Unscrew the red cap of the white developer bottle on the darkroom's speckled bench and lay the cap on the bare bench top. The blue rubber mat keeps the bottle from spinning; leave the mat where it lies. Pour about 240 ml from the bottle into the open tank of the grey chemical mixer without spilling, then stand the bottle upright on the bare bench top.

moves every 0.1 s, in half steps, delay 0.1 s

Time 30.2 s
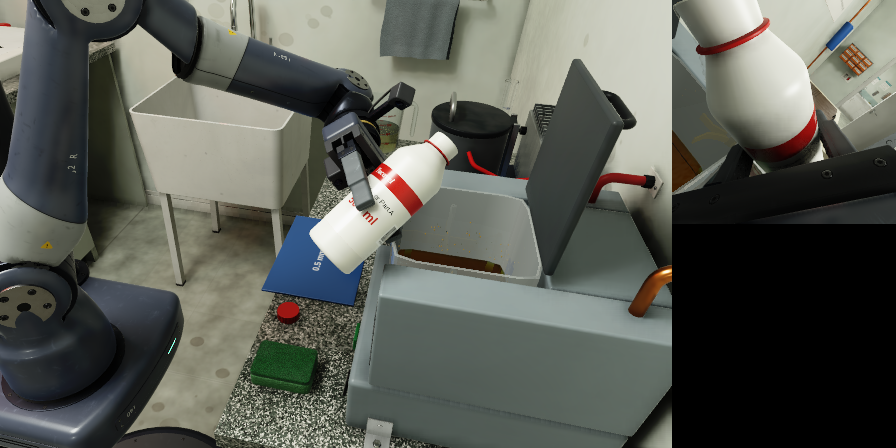C537 R517580356518522404449419472065e441525377

hold
hold
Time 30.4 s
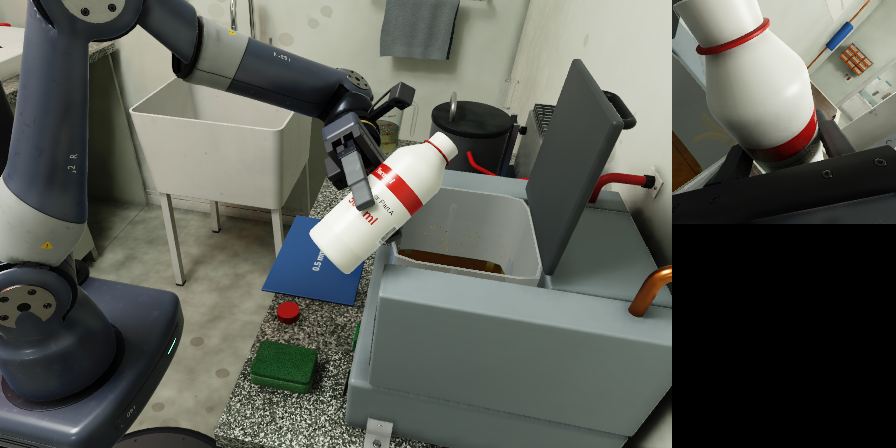C537 R517580356518522404449419472065e441525377

hold
hold
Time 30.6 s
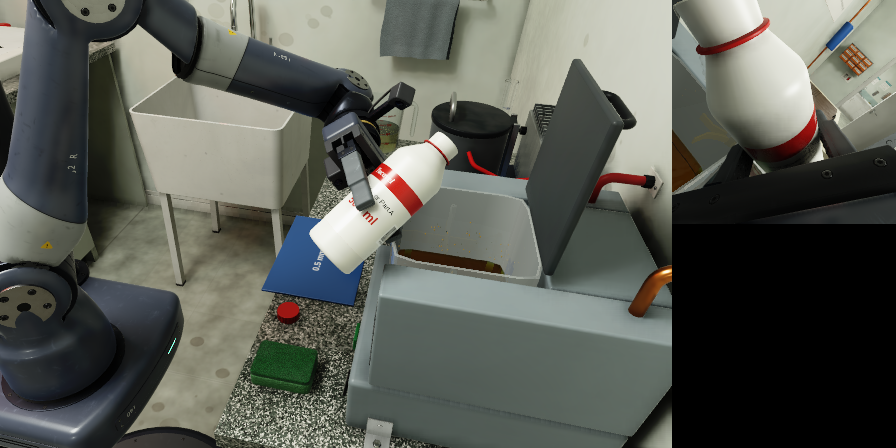C537 R517580356518522404449419472065e441525377

hold
hold
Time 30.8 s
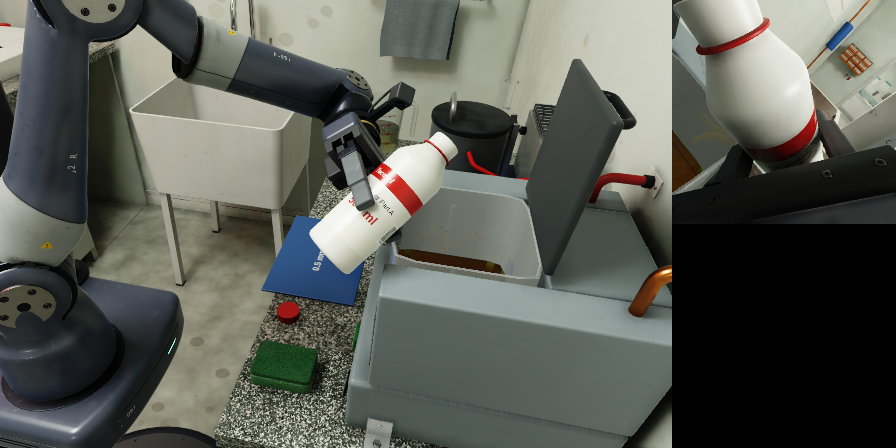C537 R517580356518522404449419472065e441525377

hold
hold
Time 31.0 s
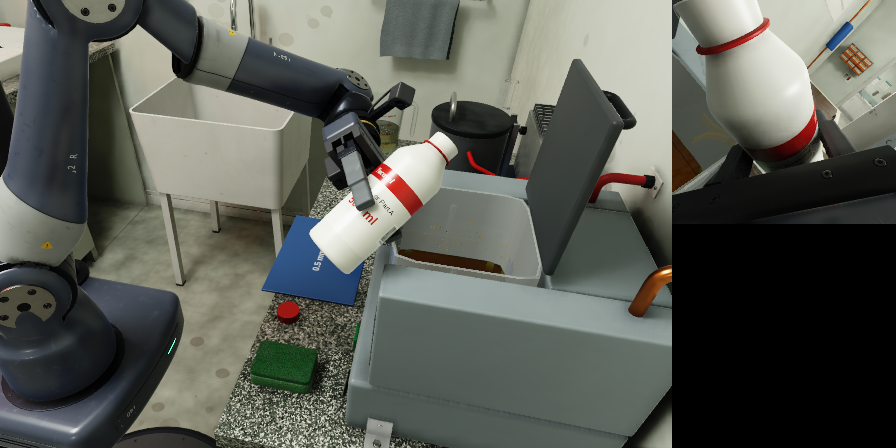C537 R517580356518522404449419472065e441525377

hold
hold
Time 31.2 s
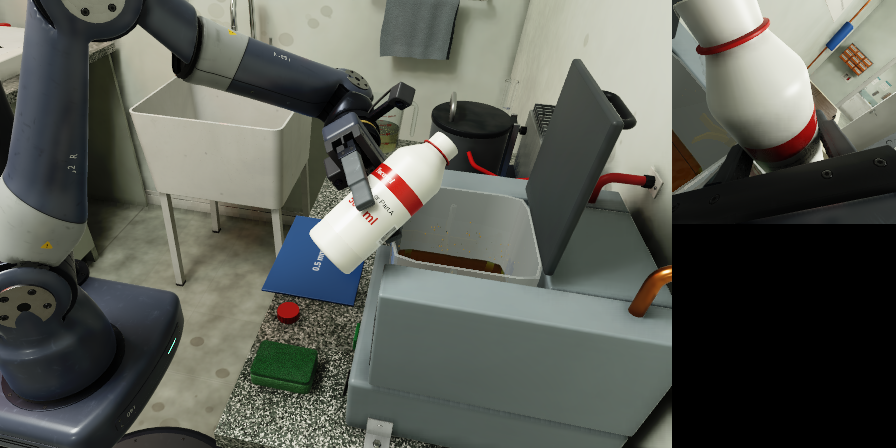C537 R517580356518522404449419472065e441525377

hold
hold
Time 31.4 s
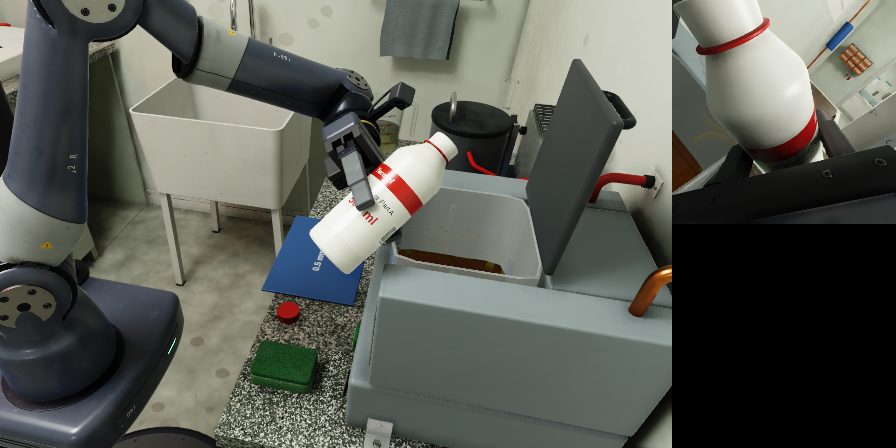C537 R517580356518522404449419472065e441525377

hold
hold
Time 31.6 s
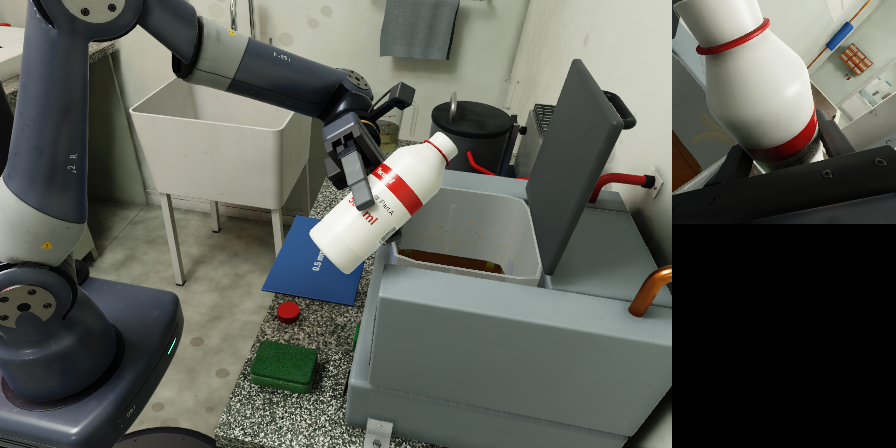C537 R517580356518522404449419472065e441525377

hold
R488500504503498495500
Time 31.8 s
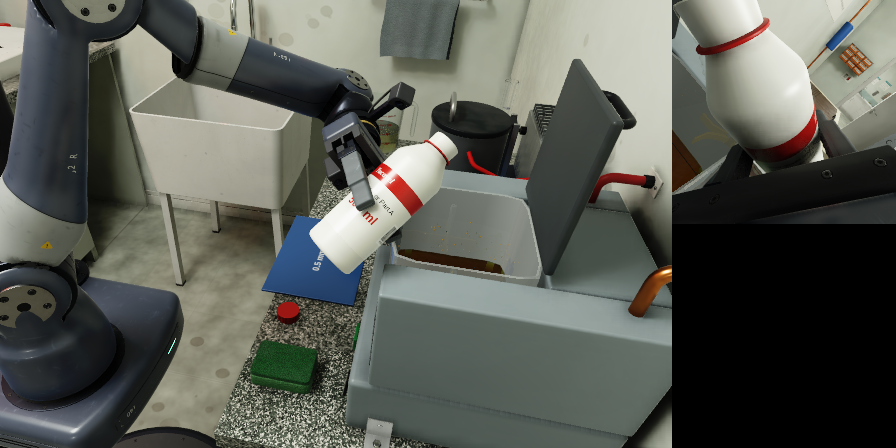C537 R517580356518522404449419472065e441525377

R475504510507496493500
R457510519510492488500
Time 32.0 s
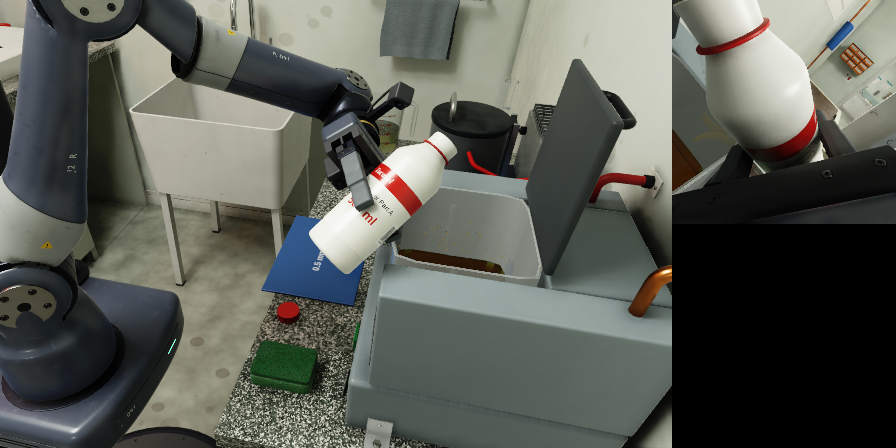C537 R516580356519522404448420471065e441525377

R442518530515490483500
R429524538521486478500
